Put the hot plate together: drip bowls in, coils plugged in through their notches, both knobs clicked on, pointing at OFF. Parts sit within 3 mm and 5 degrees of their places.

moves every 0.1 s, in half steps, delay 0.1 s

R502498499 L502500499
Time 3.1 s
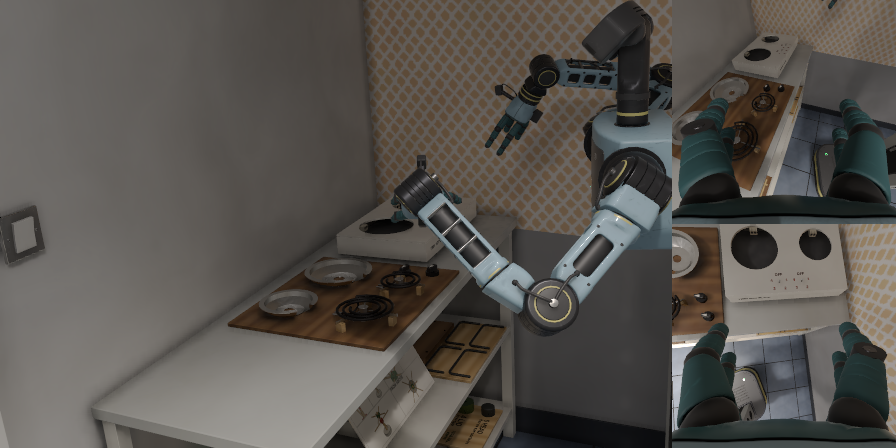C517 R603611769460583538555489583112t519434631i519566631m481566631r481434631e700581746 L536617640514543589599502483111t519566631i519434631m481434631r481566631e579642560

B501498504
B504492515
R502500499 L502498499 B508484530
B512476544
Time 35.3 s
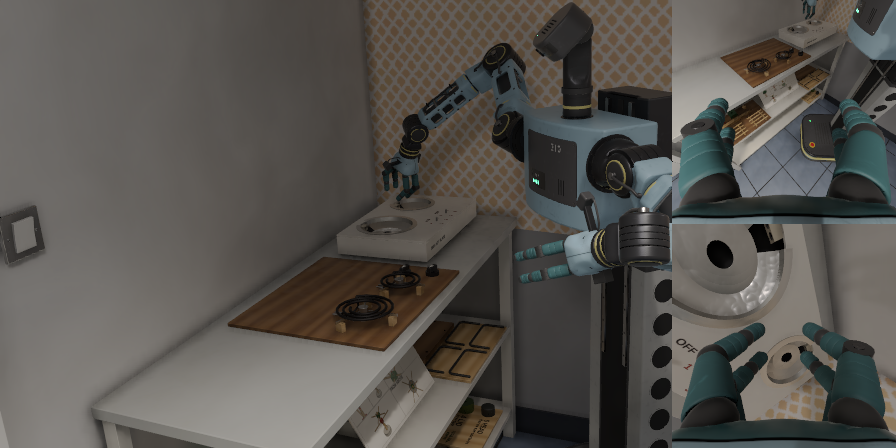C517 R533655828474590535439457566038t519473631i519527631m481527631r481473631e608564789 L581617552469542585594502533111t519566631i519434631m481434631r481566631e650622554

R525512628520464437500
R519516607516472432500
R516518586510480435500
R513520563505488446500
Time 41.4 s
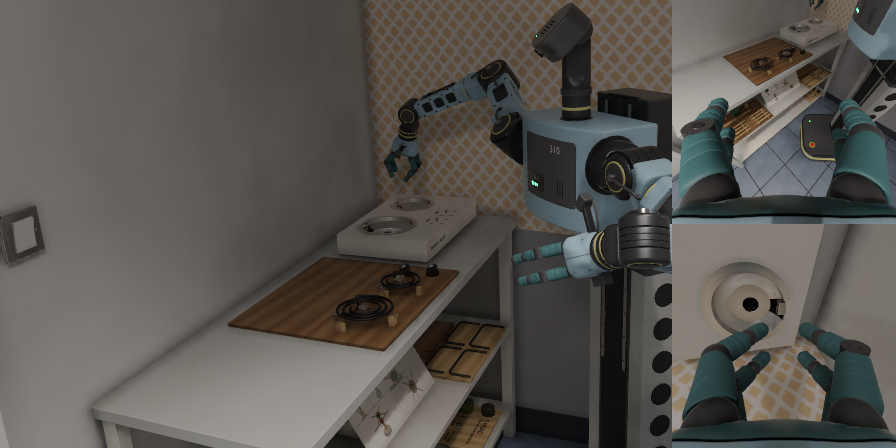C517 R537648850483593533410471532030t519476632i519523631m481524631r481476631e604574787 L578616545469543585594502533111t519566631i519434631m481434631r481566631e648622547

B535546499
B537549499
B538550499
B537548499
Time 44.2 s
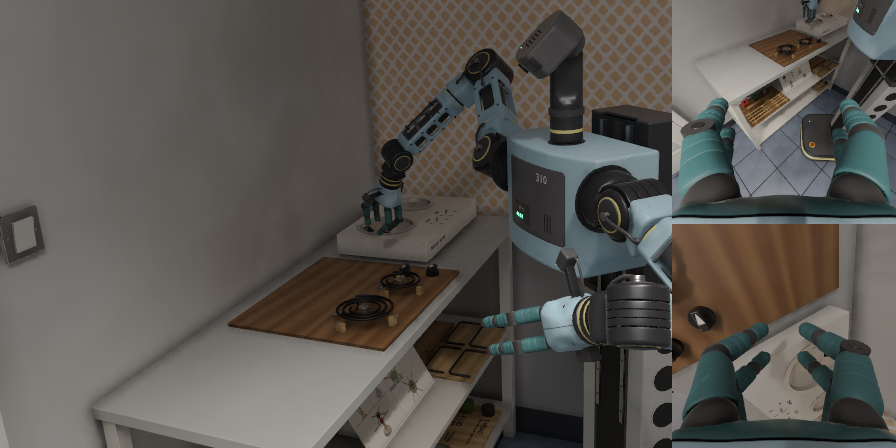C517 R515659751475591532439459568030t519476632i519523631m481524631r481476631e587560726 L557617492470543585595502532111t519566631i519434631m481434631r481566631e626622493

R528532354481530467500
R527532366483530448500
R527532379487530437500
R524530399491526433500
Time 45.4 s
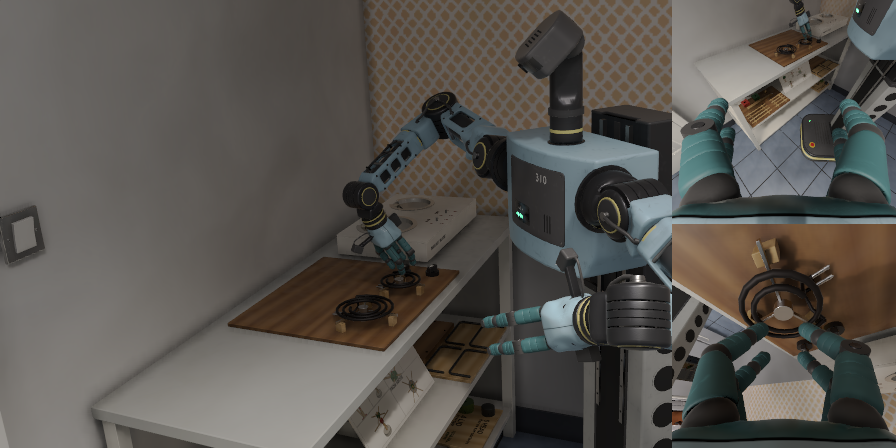C517 R525671710540589520456500590030t519476632i519523631m481524631r481476631e559585734 L557617492470542585595502532111t519566631i519434631m481434631r481566631e627622493

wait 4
R501502502
hold
hold
hold
R507512505
R512526510500502500500
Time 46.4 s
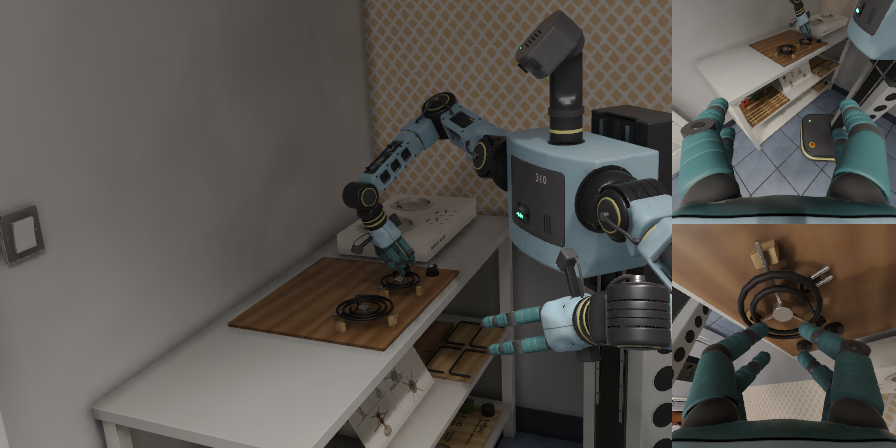C517 R525672710540589520456500590030t519476632i519523631m481524631r481476631e559585734 L557617492470543585595502532111t519566631i519434631m481434631r481566631e627622493

R512538510
R508540507
R504534503
R503524501
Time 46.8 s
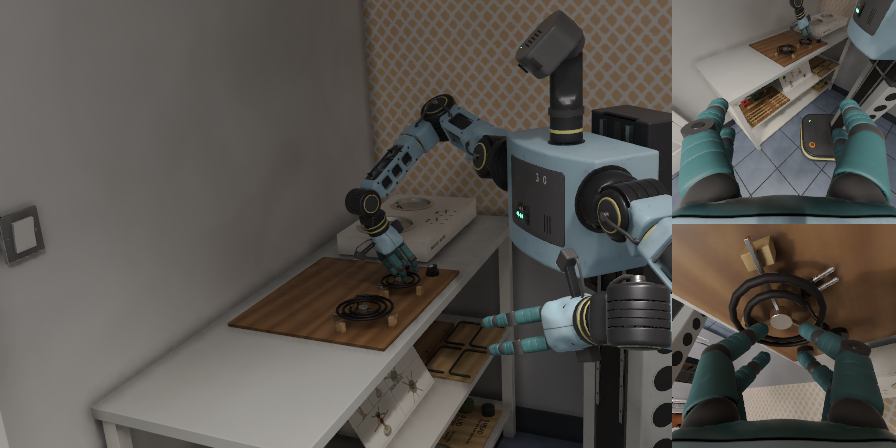C517 R526677711541589520456500590030t519476632i519523631m481524631r481476631e559587734 L557617492470542585595502532111t519566631i519434631m481434631r481566631e627622493

hold
R503506501t500500499
hold
hold
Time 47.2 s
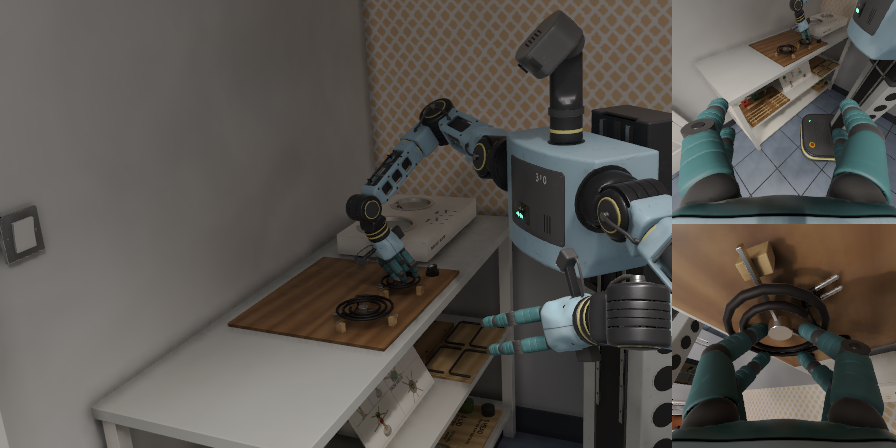C517 R526680711541589520456500590030t519477631i519523631m481524631r481476631e558589734 L557617492470542585595502532111t519566631i519434631m481434631r481566631e627622493

hold
Ri500495501m500494500r500506500
Rt500505499i500491498m500490497r500510497
Rt500520493i500471487m500470486r500530486
Rt500531484i500458471m500458471r500543471
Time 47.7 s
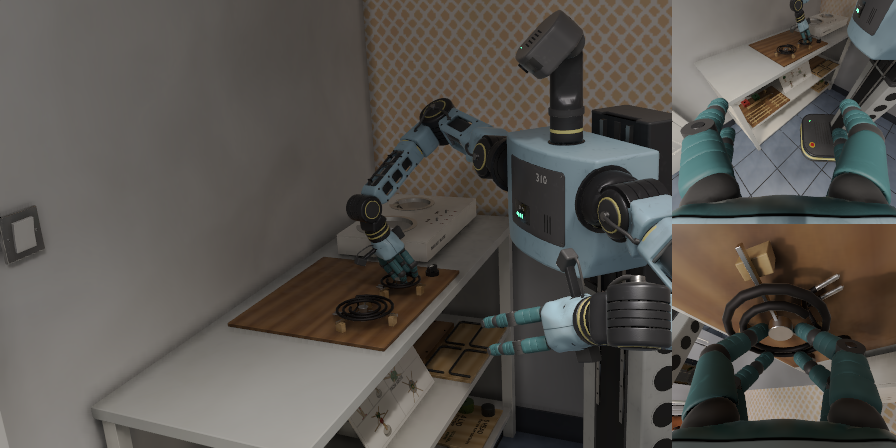C517 R527680711541589520456500590022t519479630i519518630m481518630r481482630e558589734 L557617492470542585595502532111t519566631i519434631m481434631r481566631e627622493

Rt500533481i500456465m500459468r500541468
Rt500531483i500457468m500470477r500531477
R501496502t500526488i500463476m500476484r500524484
R503480501t500520492i500470484m500482491r500518491
R500458500t500515495i500478490m500489495r500510495
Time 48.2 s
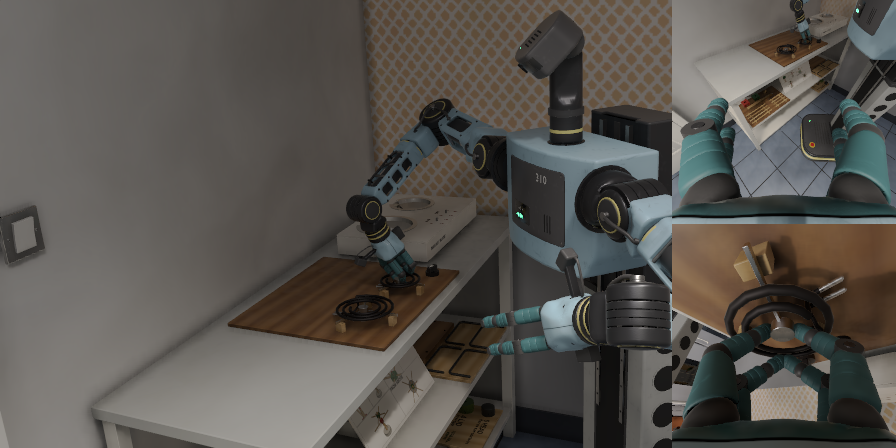C517 R527680711541589520456500590016t519483629i519515629m481505625r481495625e558589734 L557617492470543585595502532111t519566631i519434631m481434631r481566631e627622493

R490428503
R480404510i500476489r500511494
R473392531t500519493i500471485m500484491r500516491
R469390555t500522490i500467481m500479487r500521487
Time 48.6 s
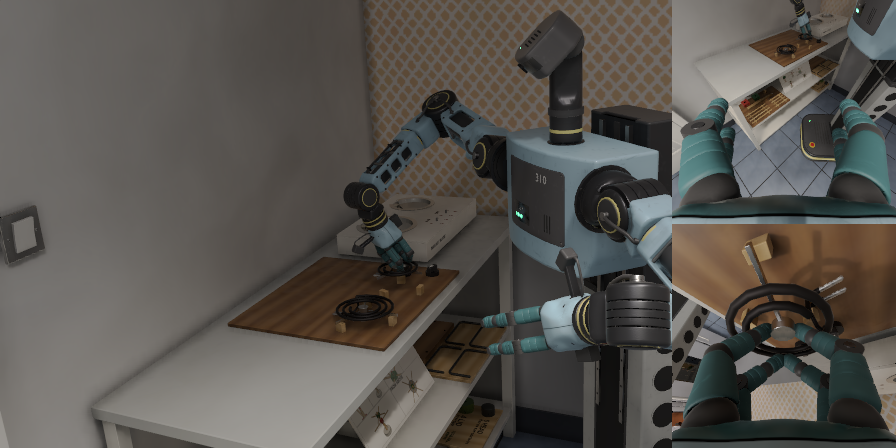C517 R525670712540589520456500590018t519482630i519516630m481505626r481494626e560583734 L557617492470543585595502532111t519566631i519434631m481434631r481566631e627622493

R467400583t500525487i500463475m500475482r500525482
R470414602t500528484i500459471m500472478r500529478
R474432618500498500500t499531482i500456466m500469474r500532474
R476446628t499532481i500454463m500467471r500533471
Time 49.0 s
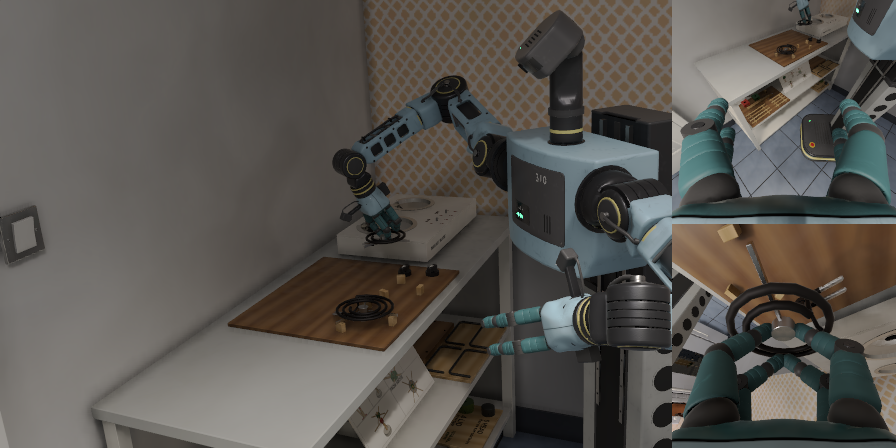C517 R519653724540589519456500590016t519483629i519516630m481505626r481495626e565574732 L557617492470542585595502532111t519566631i519434631m481434631r481566631e627622493

R479460633502498499500
R482470636502498499500
R486482639
R487490640
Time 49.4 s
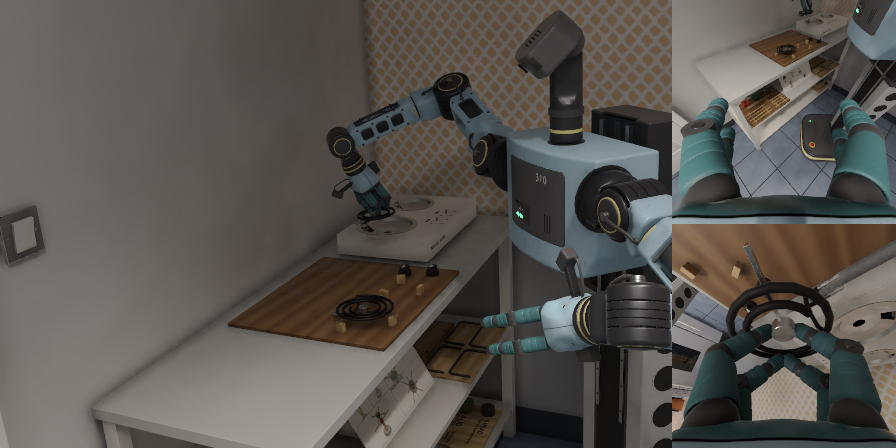C517 R515645746541589519456501590016t518484629i519516630m481505626r481495626e566574732 L557617492470542585595502532111t519566631i519434631m481434631r481566631e627622493

R489500635503496501500
R492510624
R500516598
R503520570
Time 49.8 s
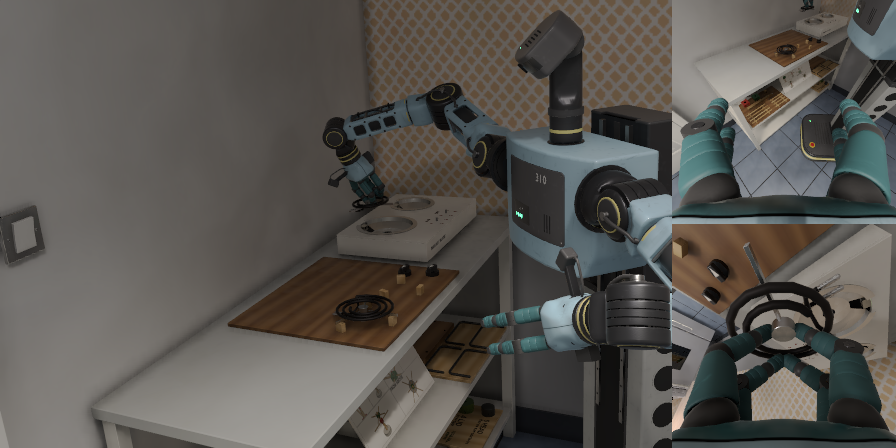C517 R512644769540590519455501589016t518484629i519516630m481505626r481495626e561580734 L557617493470543585595502532111t519566631i519434631m481434631r481566631e627622493

R504518540
R505516520
hold
hold
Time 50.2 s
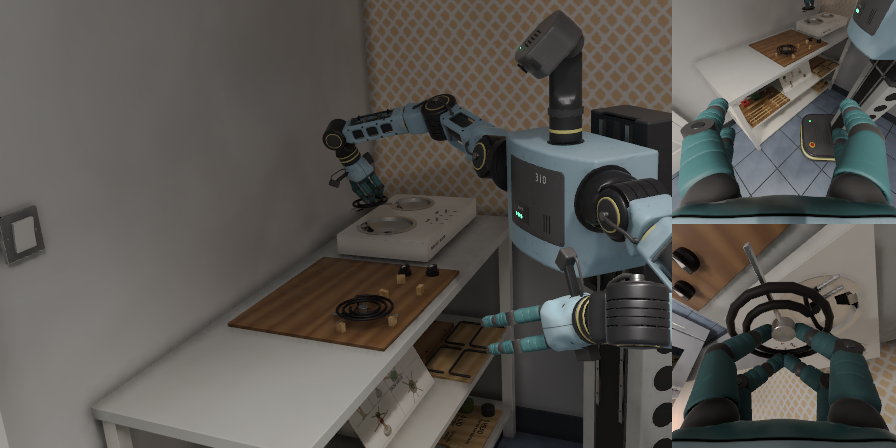C517 R513647779540589520455501589016t518484629i519516630m481505626r481495626e559586734 L557617493470543585595502532111t519566631i519434631m481434631r481566631e627622493

R502500499502500499500
hold
hold
hold
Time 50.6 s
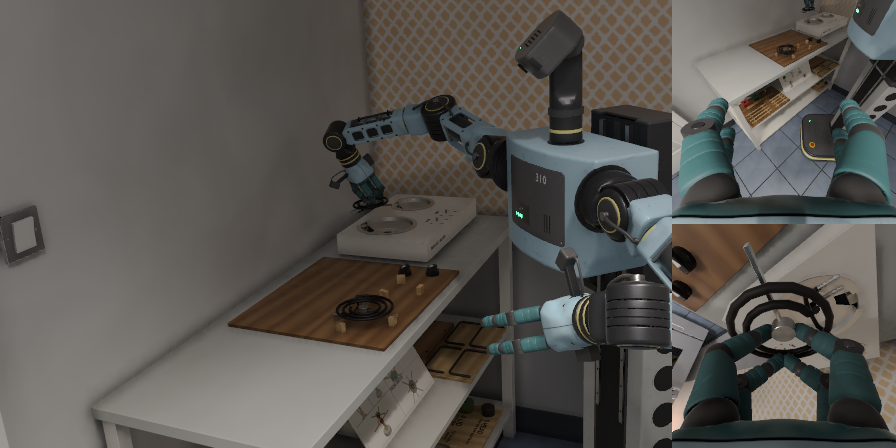C517 R513648779541589521454500589016t518484629i519516630m481505626r481495626e558586734 L557617493470543585595502532111t519566631i519434631m481434631r481566631e627622493

B498498500
B493493500
B486485500
B478477500
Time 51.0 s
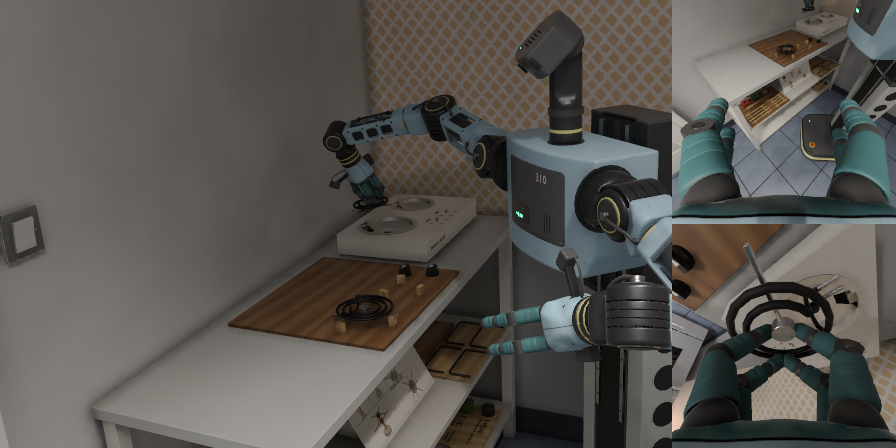C517 R513647780541589521454500589016t518484629i519516630m481505626r481495626e559586736 L558617493470542585595502532111t519566631i519434631m481434631r481566631e627622495

B471469500
B466463500
B461459500
B457456500
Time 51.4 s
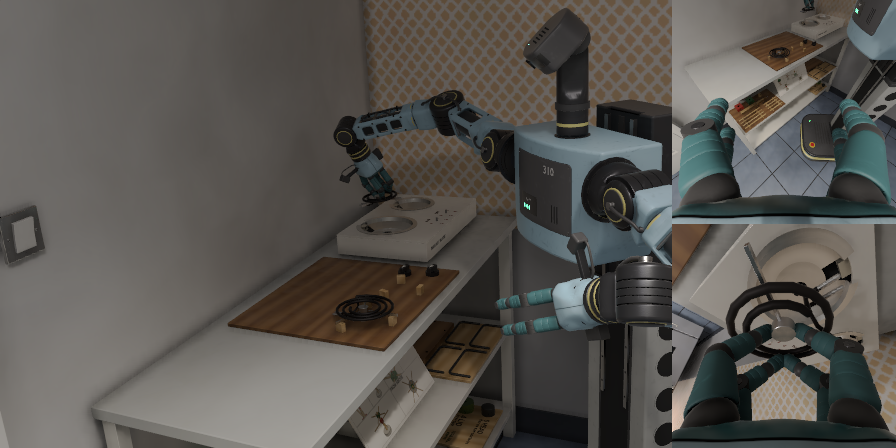C517 R522648796541589521454500589016t518484629i519516630m481505626r481495626e567586751 L566617509470542585595502532111t519566631i519434631m481434631r481566631e635622510

B455453500
B455452500
B455452500
B457454500
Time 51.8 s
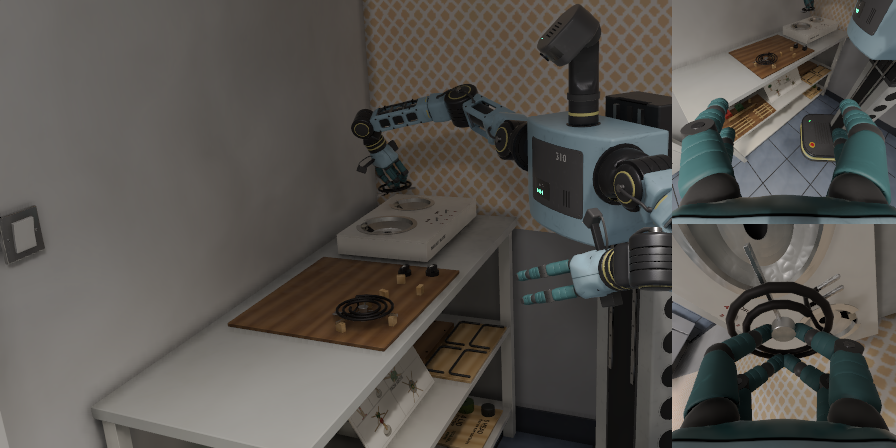C517 R535648821541589521454500589016t518484629i519516630m481505626r481495626e580586776 L579617534470542585595502532111t519566631i519434631m481434631r481566631e648622535

B460457500
B464462500
B469467500
B475474500
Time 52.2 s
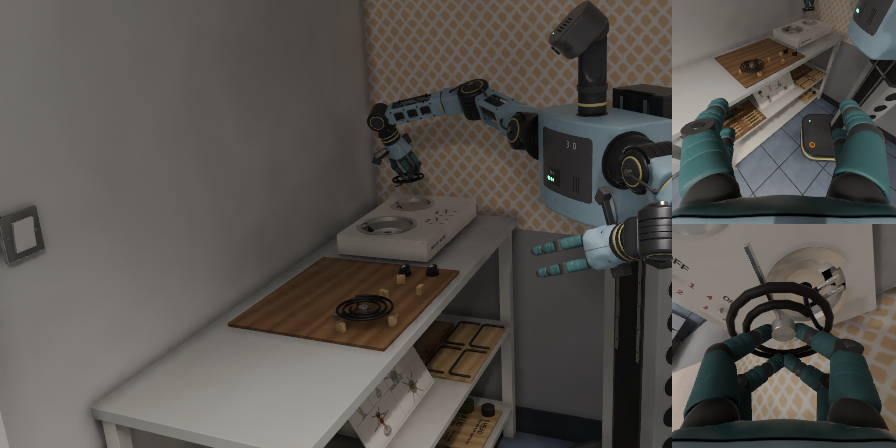C517 R546648845541589520454500589016t518484629i519516630m481505626r481495626e591586799 L591617558470543585595502532111t519566631i519434631m481434631r481566631e660622558

B482481500
B489489500
Rt501531481i499454462
Ri499454462
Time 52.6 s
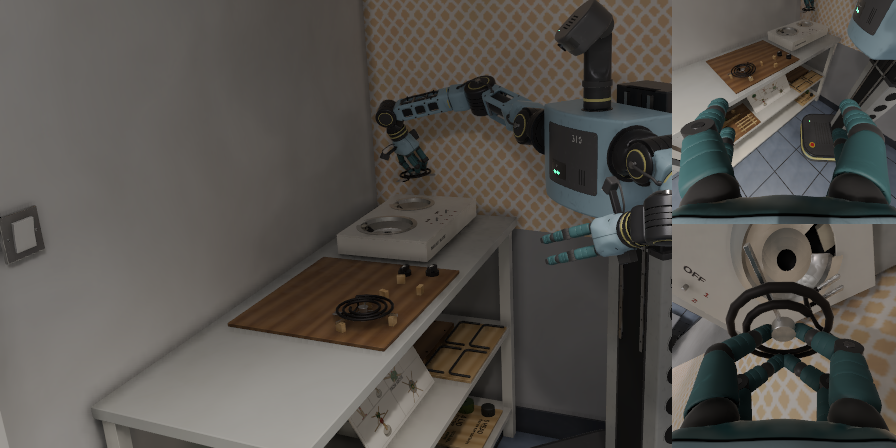C517 R552648856541589520454500589016t518484629i519516630m481505626r481495626e597586810 L597616569470543585595502533111t519566631i519434631m481434631r481566631e665622569

Ri499455462
Ri499455463
Ri499455463
Ri499455462
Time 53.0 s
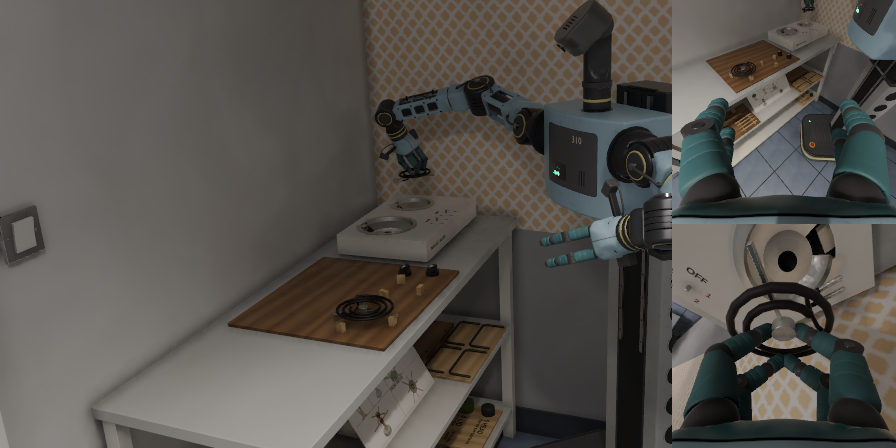C517 R551648854541589521454500589016t519484629i519516630m481505626r481495626e597586810 L596617568470542585595502533111t519566631i519434631m481434631r481566631e665622569

Ri499455462
Ri499455463
hold
hold
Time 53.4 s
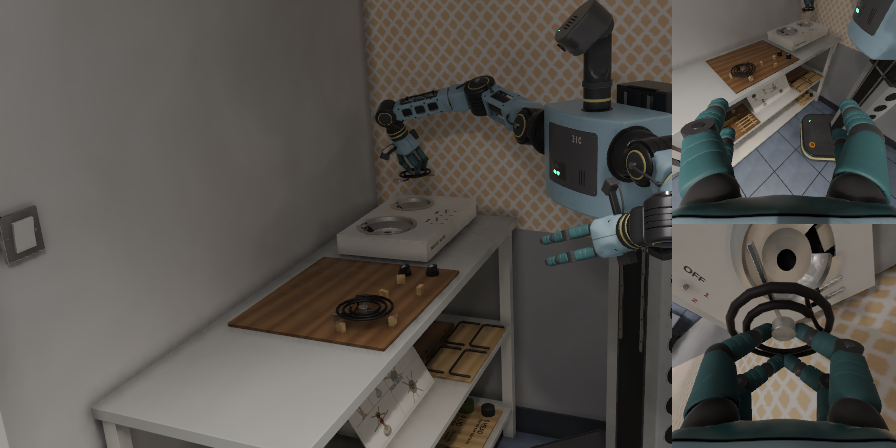C517 R552648855541589521454500589016t519484629i519516630m481505626r481495626e597586810 L596617569470543585595502532111t519566631i519434631m481434631r481566631e665622569

hold
R504514498
R504532496
R504554494
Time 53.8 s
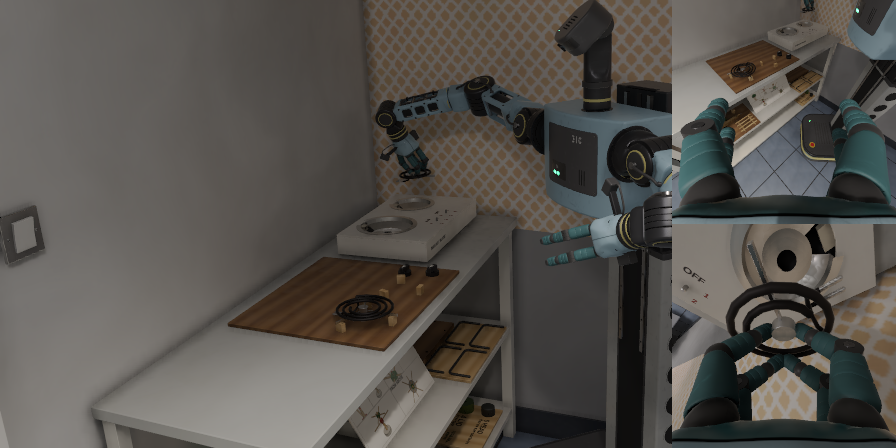C517 R552649855541589521454500589016t519484629i519516630m481505626r481495626e597587810 L596617569470543585595502532111t519566631i519434631m481434631r481566631e665622569

R504564494
R504558494
R504544496
R504528496
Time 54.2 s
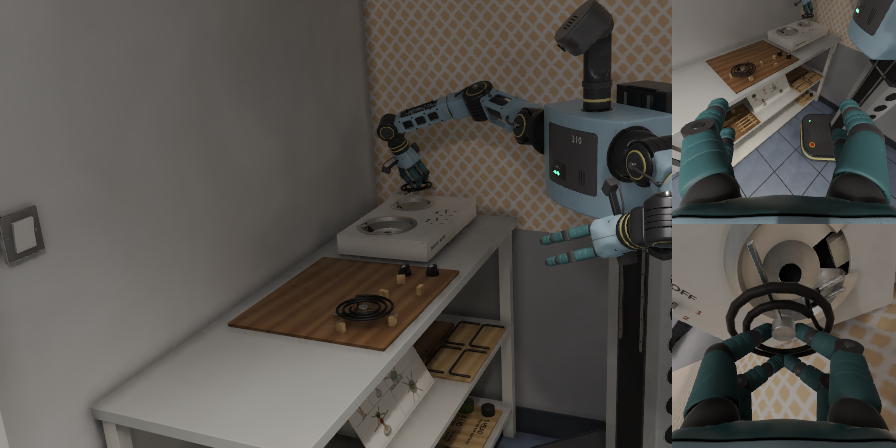C517 R552659854541589521454500589016t519484629i519516630m481505626r481495626e597590810 L596617569470543585595502532111t519566631i519434631m481434631r481566631e665622569

R504516498
hold
hold
R502498499
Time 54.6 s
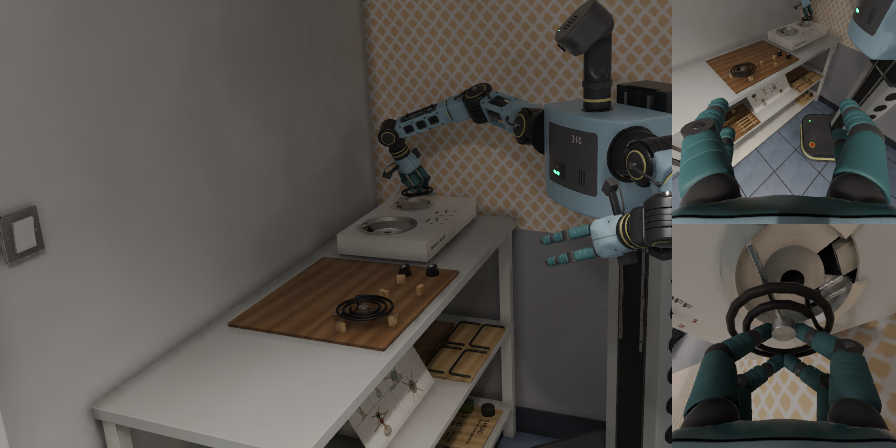C517 R552663854541589521454500589016t519484629i519516630m481505626r481495626e596592811 L596617569470543585595502532111t519566631i519434631m481434631r481566631e665622569

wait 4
R504496498
hold
hold
hold
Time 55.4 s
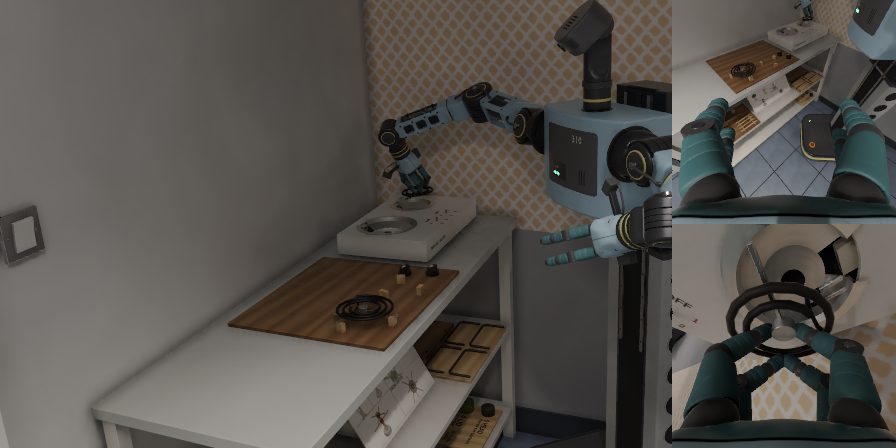C517 R553662853541589521454500589016t519484629i519516630m481505626r481495626e596591811 L596617569470543585595502532111t519566631i519434631m481434631r481566631e665622569

R501506497500498504500
R503516496499496507500
R504524496497496508500
R504528496497496508500
R503528496
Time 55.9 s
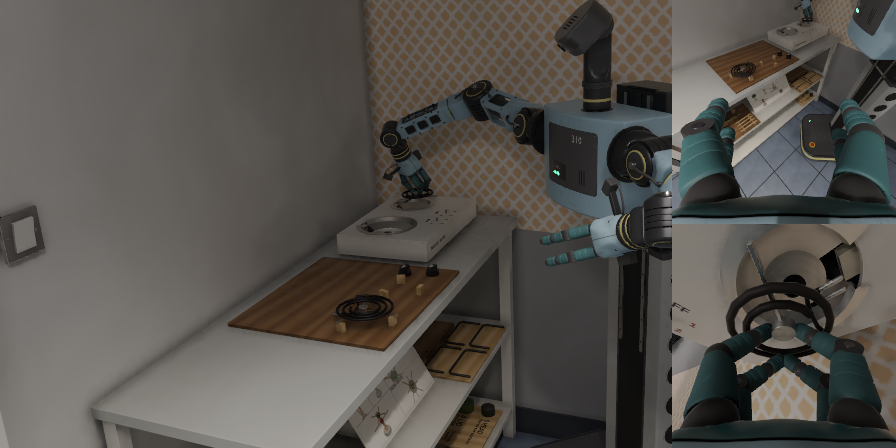C517 R553665853538590521453499588016t519484629i519516630m481505626r481495626e597590811 L596617568470543585595502532111t519566631i519434631m481434631r481566631e665622569

R502524499
R498516501
R495506503
R491500504
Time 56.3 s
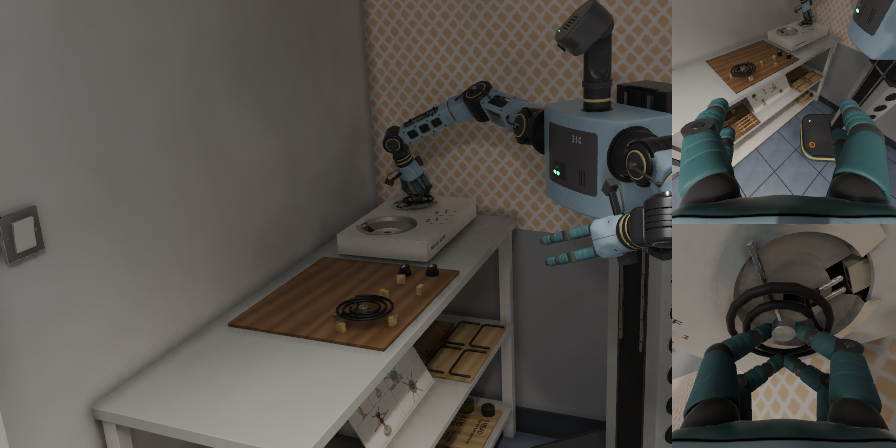C517 R553670853536591521452499588016t519484629i519516630m481505626r481495626e597591811 L596617569470543585595502532111t519566631i519434631m481434631r481566631e665622569

R488498508
R486498507
R486498507
R489498505t500531482i500454462
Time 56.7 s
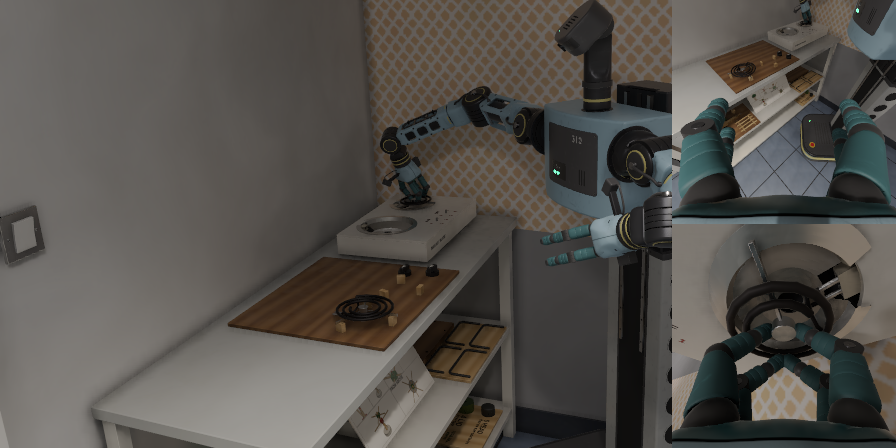C517 R551670854536591521452499588016t519484629i519516630m481505626r481495626e596595811 L596617568470543585595502532111t519566631i519434631m481434631r481566631e665622569

R493500504
hold
R500500500
hold
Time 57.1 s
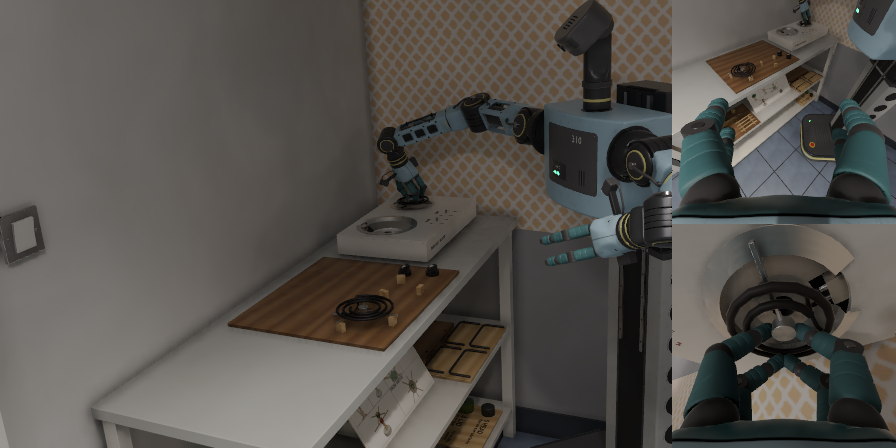C517 R549670855536591521452499588016t519484629i519516630m481505626r481495626e595599810 L596617569470543585595502532111t519566631i519434631m481434631r481566631e665622569

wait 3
R502498499t500517493i500472485m500481488r500519488
Rt500499500i500499500m500501500r500501500
Rt500498500i500502500m500502500r500498500
Rt500498500i500502500m500502500r500498500
hold
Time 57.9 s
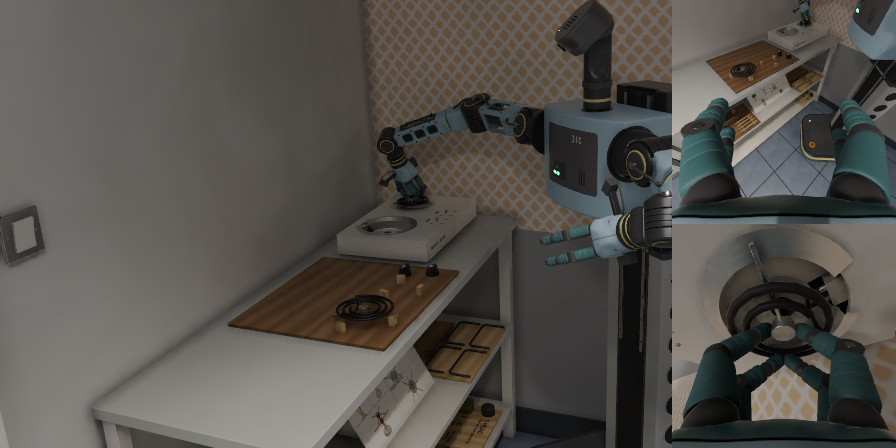C517 R549670855536591521452499588021t519481629i519519630m481507627r481493627e595599810 L596617568470543585595502532111t519566631i519434631m481434631r481566631e665622569

hold
R502496499
R502490499
R503482501
R503472501
R498464492498496501500
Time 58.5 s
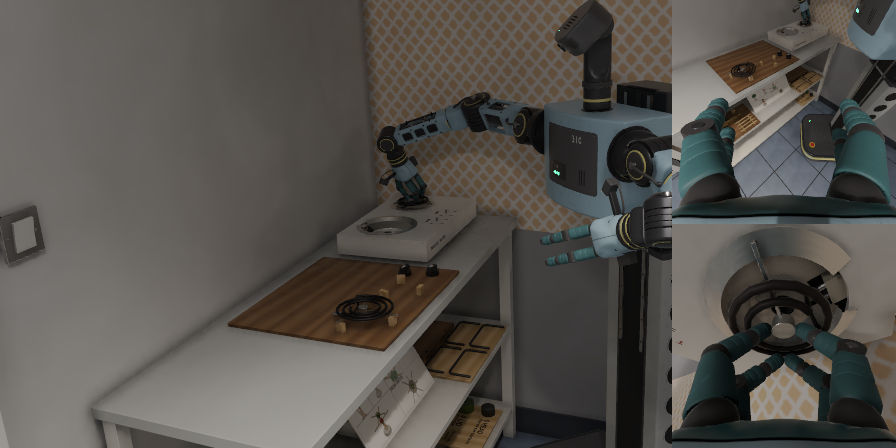C517 R549669855536591521452499588023t519480629i519519630m481508627r481492627e595598810 L596617568470543585595502532111t519566631i519434631m481434631r481566631e665622569

R491460478497492504500m500503501r500496501
R481464453495478513500t500500501i500501501m500509503r500491503
R476472425494464528500t499499501i500502500m500511503r500489503
R475480401494450537500i500502500m500510503r500491503
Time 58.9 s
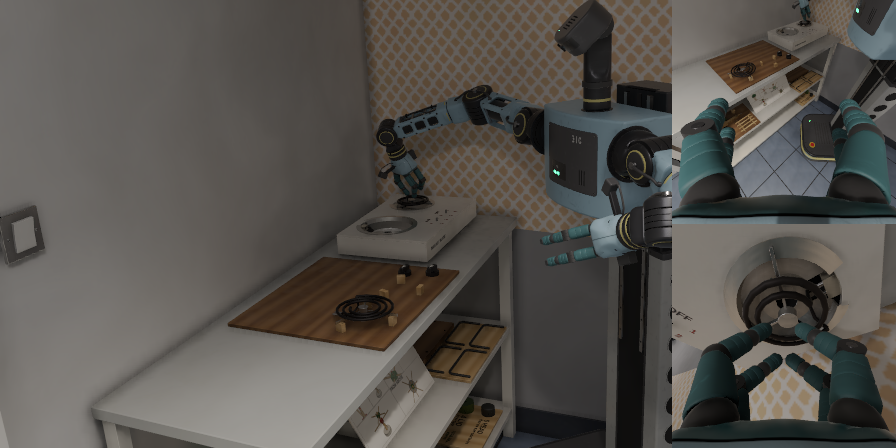C517 R546663852532592522447498585023t519480630i519519630m481511628r481489628e597591811 L596617569470543585595502532111t519566631i519434631m481434631r481566631e665622569

R478488384494442543500t500498501i500502500r500494502
R477492373496438542500m500504501r500496501
R472496367498434541500
R468498359500430536500
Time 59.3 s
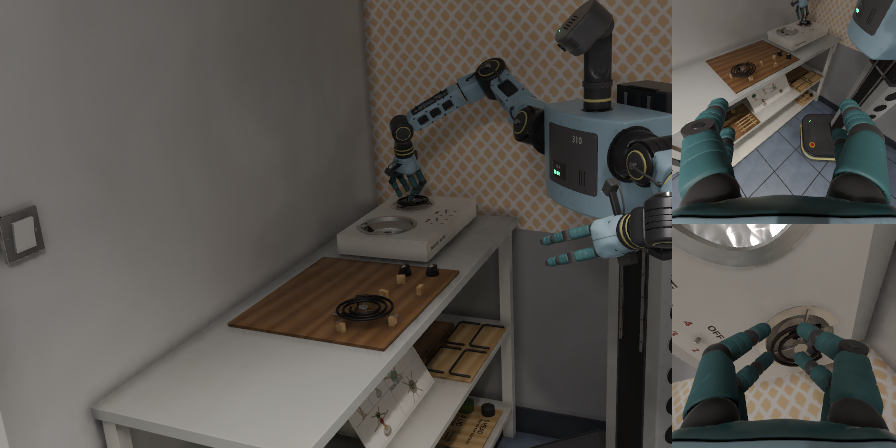C517 R541660834502596527424484564026t519479631i519521631m481520630r481480631e607574809 L596617568470543585595502532111t519566631i519434631m481434631r481566631e665622569

R465500352504426531500
R463500349507424523500
R461502345508424516500
R459502344508424507500
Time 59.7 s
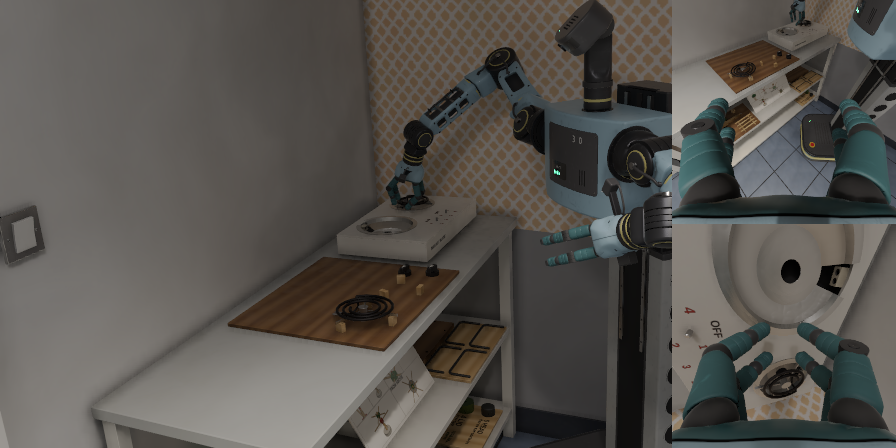C517 R534660809474593524409467527027t519478631i519522631m481521630r481479631e612568807 L596617568470543585595502532111t519566631i519434631m481434631r481566631e665622569

R458502342508426503500
R459502344508426498500
R459504344508426498500
R461506345510426497500
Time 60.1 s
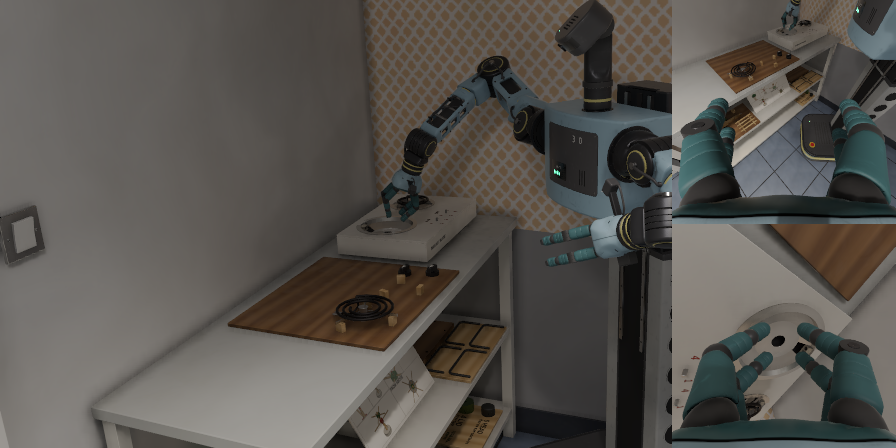C517 R527661782463592515408465484027t519478631i519522631m481521630r481479631e605575809 L596617568470543585595502532111t519566631i519434631m481434631r481566631e665622569

R460504348511426499500
R461506350510428502500
R461506350510428502500
R462506347511428504500
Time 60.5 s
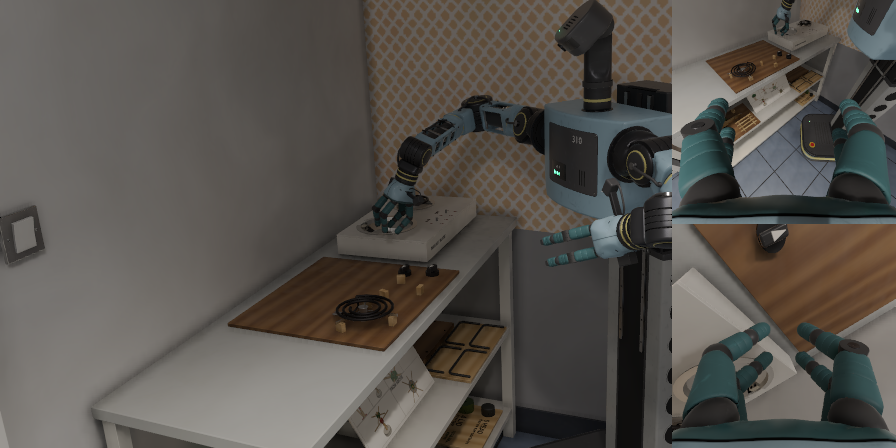C517 R519662755460592504424470443027t519478631i519522631m481521630r481479631e592604809 L596617568470543585595502532111t519566631i519434631m481434631r481566631e665622569

R464506342512428505500
R465506339514426506500
R466508341513426505500
R465510343513426505500
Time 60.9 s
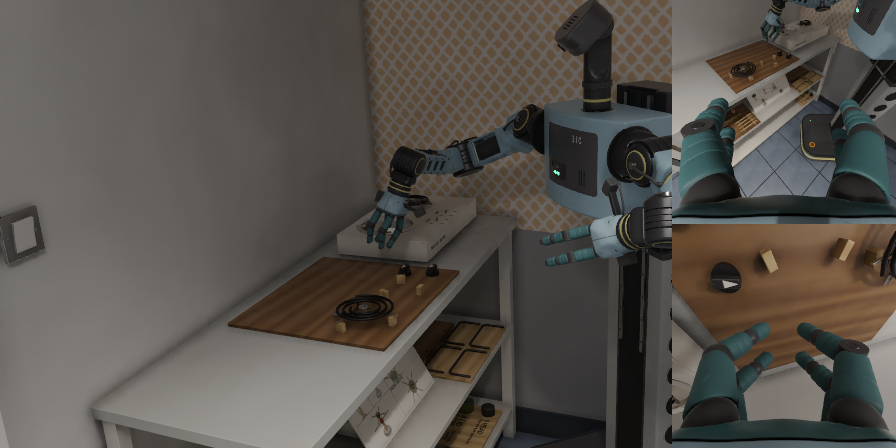C517 R513663728460591493455474415027t519478631i519522631m481521630r481479631e579630792 L596617568470543585595502532111t519566631i519434631m481434631r481566631e665622569

R466512345513428505500
R466512345515428508500
R466514345517430512500
R467518351518432514500
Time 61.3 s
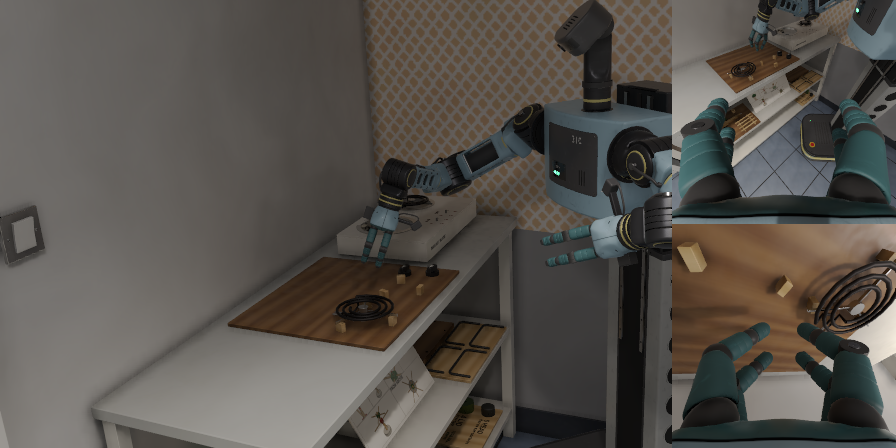C517 R506665701463592485496482402027t519478631i519522631m481521630r481479631e566634772 L596617568470543585595502532111t519566631i519434631m481434631r481566631e665622569

R468520359518438518500
R474520384516448519500
R481518416512462516500
R486516449506476513500
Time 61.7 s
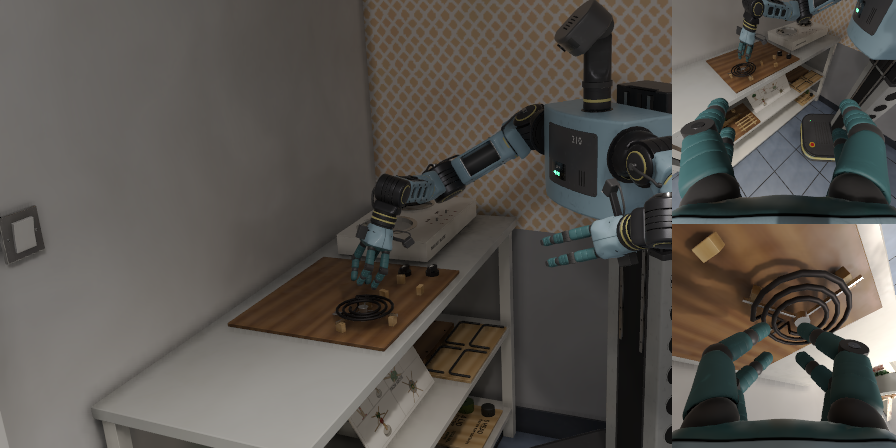C517 R500668676462591481534495406027t519478631i519522631m481521630r481479631e559632751 L596617568470543585595502532111t519566631i519434631m481434631r481566631e665622569

R492514475502486508500
R496512491
hold
hold
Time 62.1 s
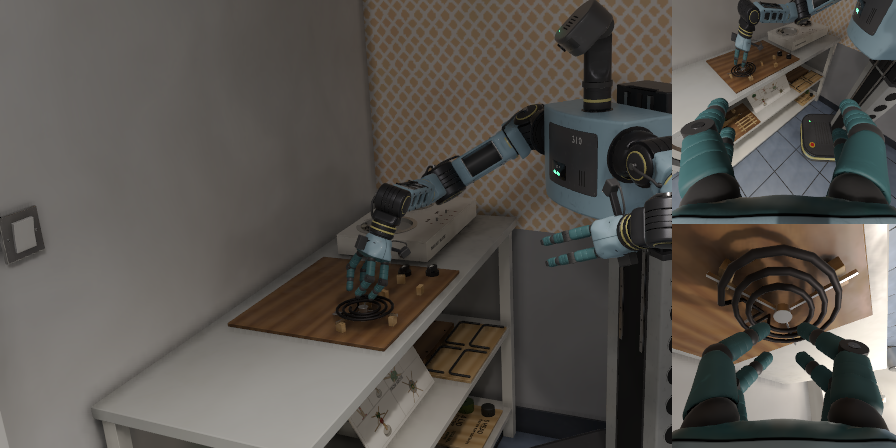C517 R498671668459589480545500410027t519478631i519522631m481521630r481479631e559631746 L596617568470542585595502532111t519566631i519434631m481434631r481566631e665622569

hold
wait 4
R500500504
hold
hold
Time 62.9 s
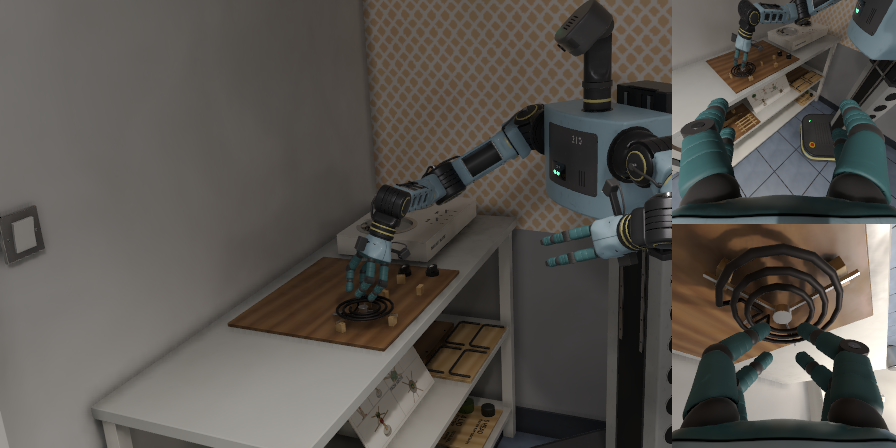C517 R498671668459589480545500411027t519478631i519522631m481521630r481479631e559632746 L596617568470542585595502532111t519566631i519434631m481434631r481566631e665622569

R502498504
R502498504
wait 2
R495512503t500498500i500502501m500502501r500498501
R487526502
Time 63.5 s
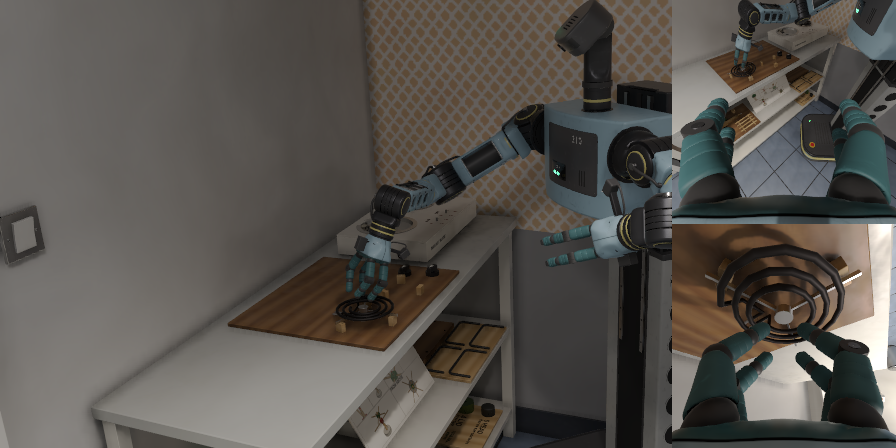C517 R498671669459589480545500411027t519478631i519522631m481521631r481479631e559632746 L596617568470542585595502532111t519566631i519434631m481434631r481566631e665622569

R487538502i500502500r500498500
R492540502i500501500
R498532501m500501500
R501522502
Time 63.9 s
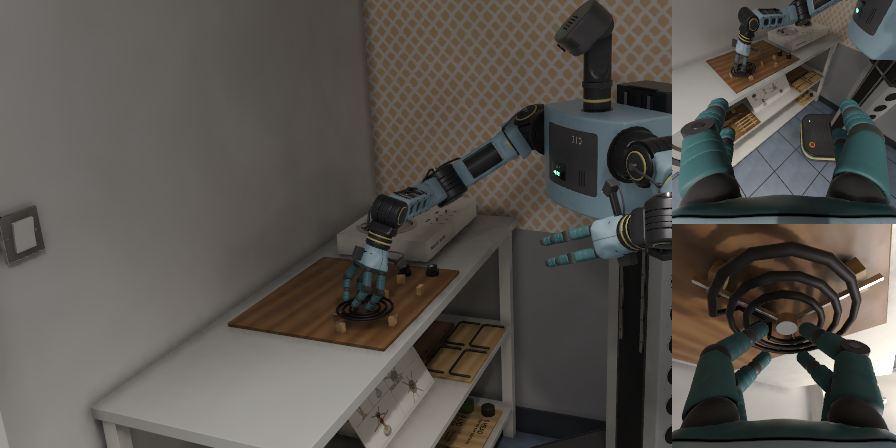C517 R496678669459589480545500410031t519476631i519523631m481523631r481477631e560633745 L596617568470542585595502532111t519566631i519434631m481434631r481566631e665622569

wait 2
R502502504
hold
Rt499500500
hold
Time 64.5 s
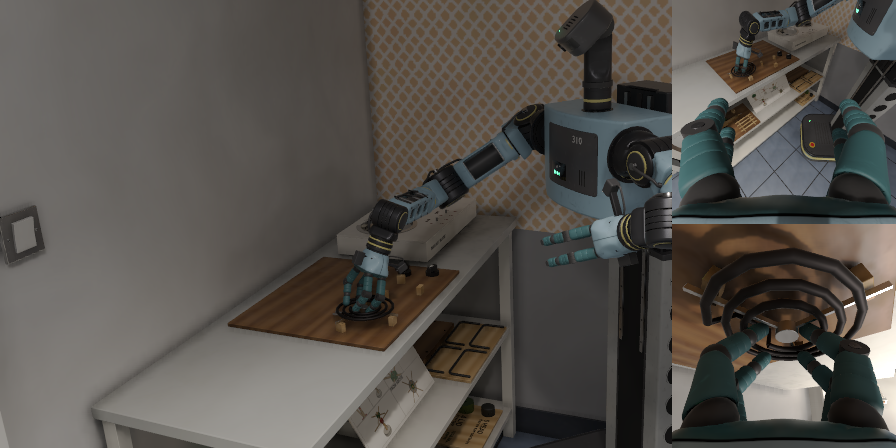C517 R496680669459589480545500411030t519477631i519523631m481523631r481477631e560634744 L596617568470542585595502532111t519566631i519434631m481434631r481566631e665622569

R501500502t500511500i500489500m500489500r500511500
Rt500514495i500479492m500478492r500520493
Rt500525487i500462478m500461477r500537479
Rt500532479i500455463m500455463r500541466
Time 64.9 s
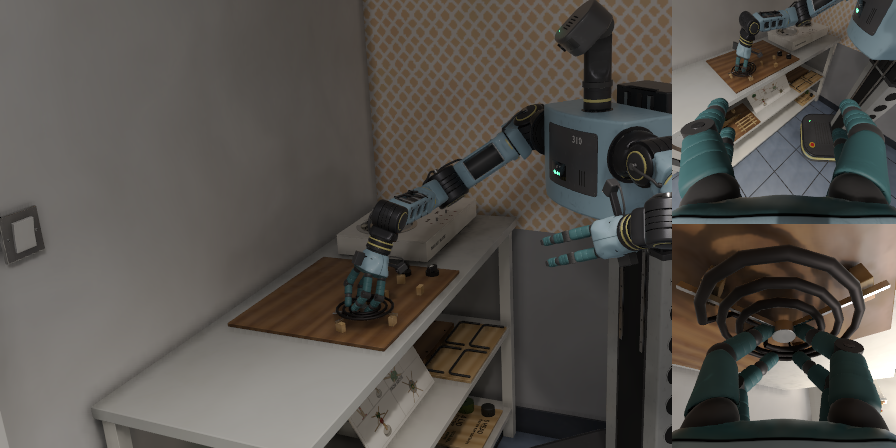C517 R496680668459589480545500411018t519482630i519517630m481513629r481490628e560634744 L596617568470542585595502532111t519566631i519434631m481434631r481566631e665622569

Rt500527485i500461473m500472479r500525482
Rt500521490i500468481m500480487r500517489
R503488501t500515493i500476487m500488493r500510495
R501470502t500512495i500480490m500491495r500506497
R507450514
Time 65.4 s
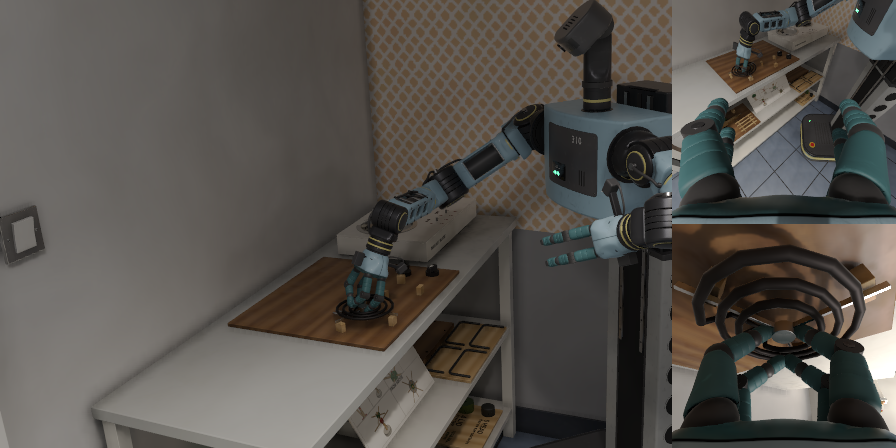C517 R496680669459589480545500411017t518483629i519516630m481506626r481495625e560634744 L596617568470542585595502532111t519566631i519434631m481434631r481566631e665622569

R517434534
R525428564t500516493i500474487m500486492r500512493
R529434590t500520491i500469483m500481489r500517490e501484589
R531444612t500523488i500465478m500477484r500521486
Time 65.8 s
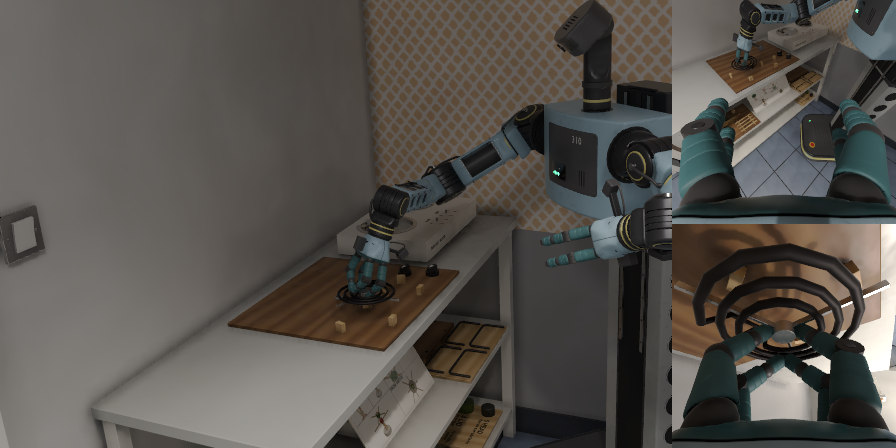C517 R498671673459589479545500411017t518483629i519517630m481506626r481495625e559632750 L596617568470542585595502532111t519566631i519434631m481434631r481566631e665622569

R533458624t500526486i500461473m500474480r500525482
R532466629t500529484i500458468m500470476r500528478
R532472632t500529482i500456465m500469473r500529475
R530476633502498499500
